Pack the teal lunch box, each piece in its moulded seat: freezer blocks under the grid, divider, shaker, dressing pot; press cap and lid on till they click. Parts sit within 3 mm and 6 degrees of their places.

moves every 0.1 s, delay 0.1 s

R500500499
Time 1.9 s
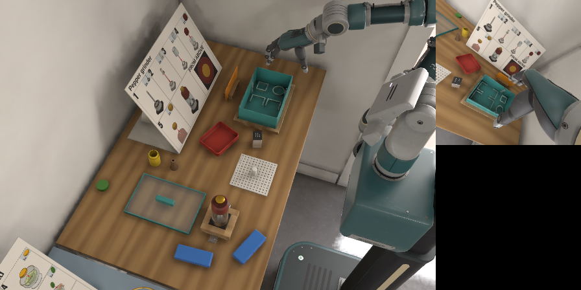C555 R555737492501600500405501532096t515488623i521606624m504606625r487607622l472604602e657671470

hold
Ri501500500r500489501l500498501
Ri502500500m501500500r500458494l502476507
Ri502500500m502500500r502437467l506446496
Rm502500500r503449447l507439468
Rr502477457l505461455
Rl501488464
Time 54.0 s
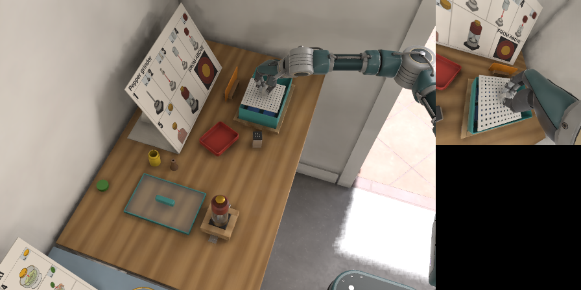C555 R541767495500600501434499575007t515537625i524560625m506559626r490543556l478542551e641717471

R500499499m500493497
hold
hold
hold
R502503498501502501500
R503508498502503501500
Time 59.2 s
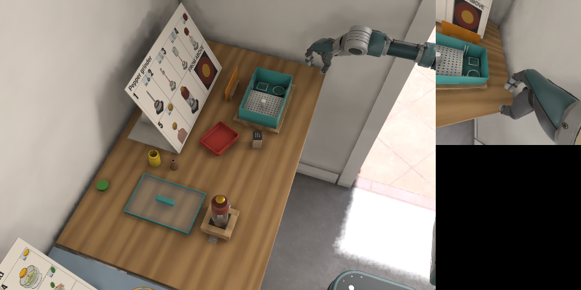C555 R592767524499600503440497580040t515520625i523575625m507574625r490540566l479539559e684715466

R528499514
R515499506
R506499501
hold
hold
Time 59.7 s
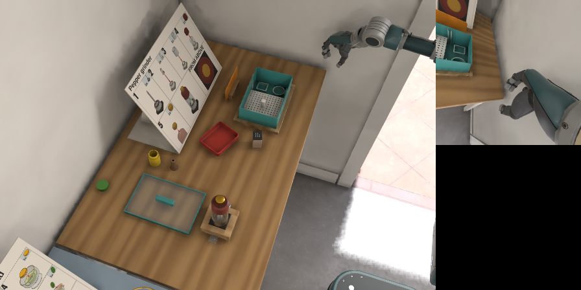C555 R602767529499600502440498580040t515520625i523575625m507574625r490540566l479539559e688715465

R500499499
B500500501
B502501507
B507503520
B512505535
B516507550
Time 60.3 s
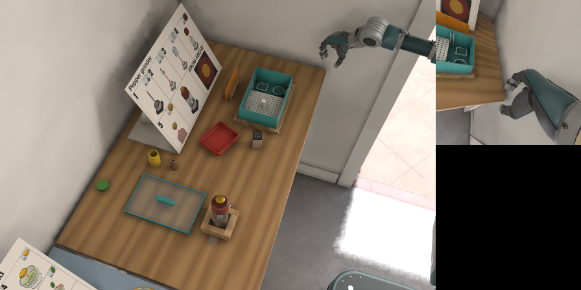C555 R595766527498600502438497578040t515520625i523575625m507574625r490540566l479539559e680715466

B519509561
B522511570
B524512575
B525512578
B525512578
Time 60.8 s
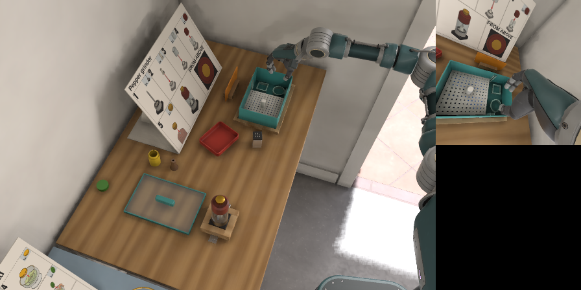C555 R535767502498600502419498559040t515520625i523575625m507574625r490540566l479539559e637715466

B524512575
B522511569
B519509560
B515507548
B511505534
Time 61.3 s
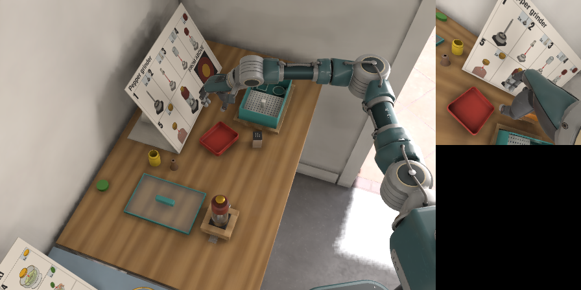C555 R493767471498600502409498540040t515520625i523575625m507574625r490540566l479539559e597715456

B506503519
hold
hold
hold
hold
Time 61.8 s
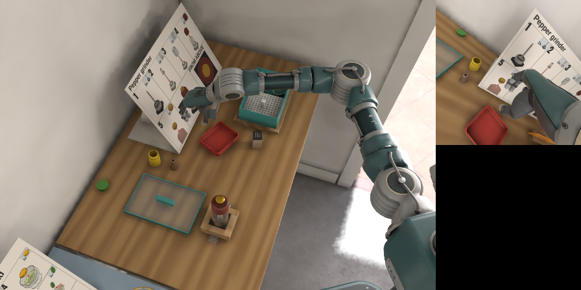C555 R485767463498600501407498536040t515520625i523575625m507574625r490540566l479539559e592715454

hold
hold
hold
hold
R507500511t500507500i500496500m500495500
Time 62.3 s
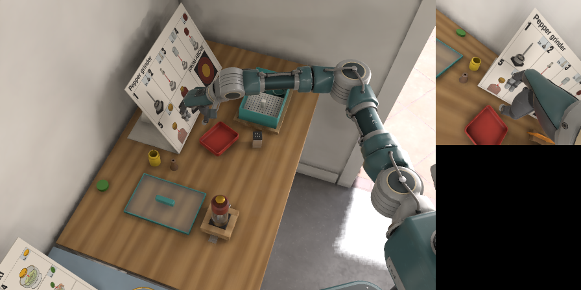C555 R484767463498600501407498536040t515520625i523575625m507574625r490540566l479539559e592715454

R514500524i500490500
R522501540t500507500m500495500
R526501549500500500500t500505500i500495500m500495500
R530502556t500501500i501500500m500499500
R531502557t501506499i500498500m500497499r500500499l500500499
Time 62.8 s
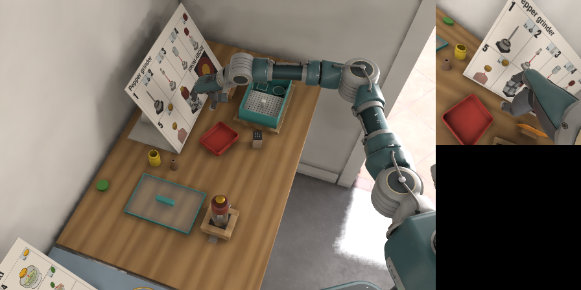C555 R495768483499600501407498536024t515528625i524566625m507567625r490540566l479539559e599714455

R531502558500500500500t500501500i500499500m500497500r500500499l500499500
R530502557499500499500t500504499i500498500m500497500l500499500
R529502555t500499500r500500501l500500501
R527502551t500499500
R522502541
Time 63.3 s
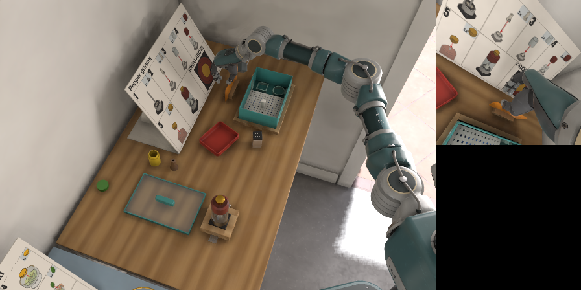C555 R510769512499600499407500536019t515530624i524564625m507564625r490540566l478539560e598715455

R516501528
R509499513i500501500
R504499503
hold
hold
hold
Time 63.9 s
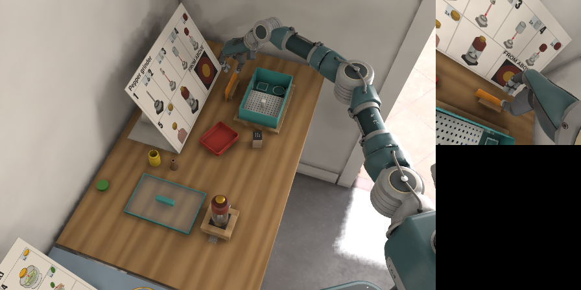C555 R514770521500600500407500536020t515530624i524565625m507564625r490540567l478539560e594716455

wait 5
R501499497
hold
hold
hold
R501508497
R502517496
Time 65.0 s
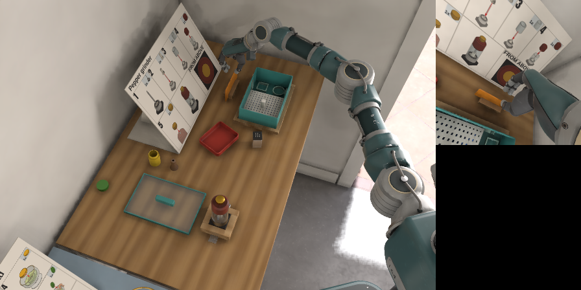C555 R514770520500600500407500536020t515530624i524565625m507564625r490540567l478539560e595716455

R502521496
R501520497t500502500i500497500m500497500
R501518497500499500500i500499500m500499500r500500499
R501514497t501509498i499496499m500496499r500500498l501500498
R501507498t500501500i500499500m500499500r500500499l501500500
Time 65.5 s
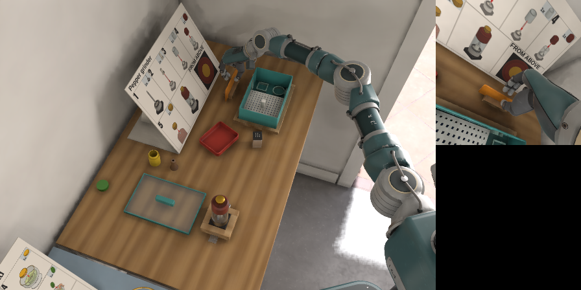C555 R514781520500600500406500535017t515532624i524563625m507563625r490540566l478539560e593717454

Rt500506498i499496499m500496499r500500499l500500499
Rt499497501i500500501m500500501r500500501l500500501
Rt500501500i500499500m500499500
Rt501507498i500497499m499496498r500500498l500500498
Rt500502501i500496500m500495500r500500501l501500500
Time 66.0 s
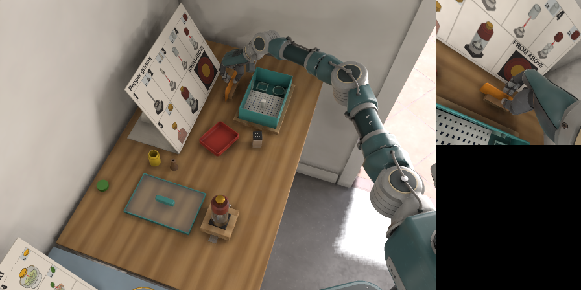C555 R514782520500600500406500535008t515536623i523560625m506559625r490540566l479539559e592717454

Rt500501501r500500501
Rt499499502i500498501m500498501l500500501
Rt499503500i500496500m500495500
Rt500504500i500495500m500495500
Rt500502500i500495500m500499500
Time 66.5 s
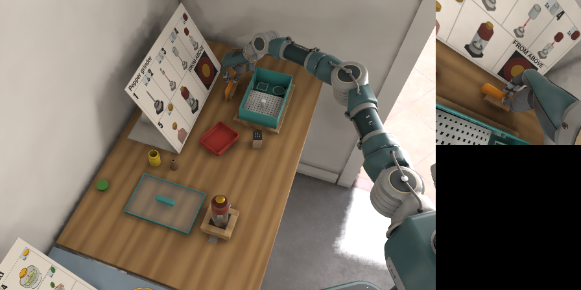C555 R514782520500600500406500535001t515538625i523554626m507553626r490540566l478539559e592717454

Rt501507498i500498499m500498498r500500499
Rt502515494i499495497m499494496r500500497l500501498
Rt503522490i498492495m499490494l501500497
R501499497t502520491m499490495r500500497l501501497
Ri498490496r500500497l501501498
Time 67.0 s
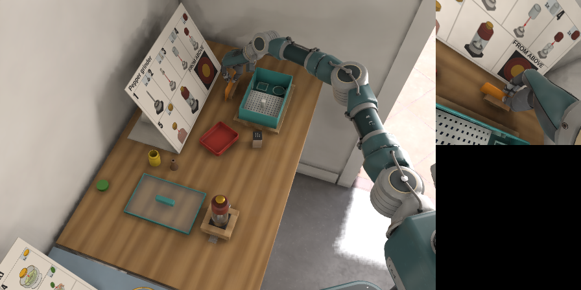C555 R514782520500600500406500535000t515541624i524554625m506554625r490540563l479539557e592717454

Rt502519492m499490495r500500497l501500498
Rr500500497l500500498
hold
Ri497491496r500501497l500500498
hold
Rr500501498l500501498
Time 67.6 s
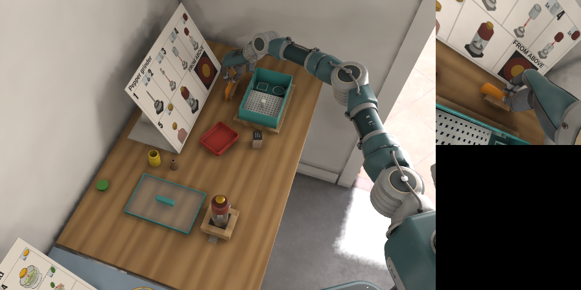C555 R514782520500600500406500535000t515541624i524553625m506553625r490540559l479540553e593717454

R502498497
Rr499501498
hold
R501498497
Rr500502499l500501499
hold
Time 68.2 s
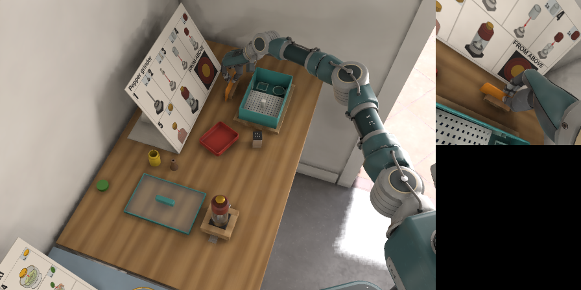C555 R514782520500600500406500535000t515541624i523553625m506554625r490542556l478541551e593717454

R501493497
R501483497
R500471499500503500500
R496462501500509500500
R492462503500517500500
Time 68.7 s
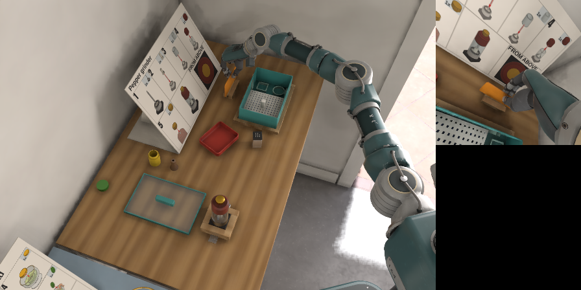C555 R513772520500600500408500540000t515541624i523553625m506553625r490543556l478542551e595715455

R489469505500525500500
R495478503500530500500e496500501
R510487497500532500500
R525492492500533500500
R534496489500533500500
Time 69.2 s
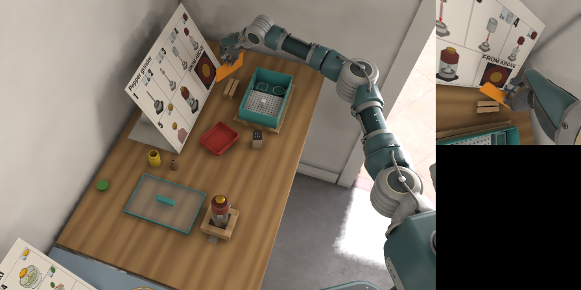C555 R515762521500600500439500579000t515541624i523553625m506553625r490543556l478542551e600713455

R536497487500533500500
R537499487500533500500
R537499486500533500500
R537500486499533499500e512497499
R536499487499532499500e509499499
